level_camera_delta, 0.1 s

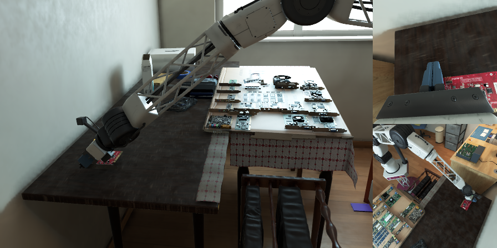R -352 545 999, -72 68 12, 16 0 99, 0. Camera 595, -2 39 92, 100 4 0

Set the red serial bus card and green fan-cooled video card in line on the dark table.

R496519499500500500500
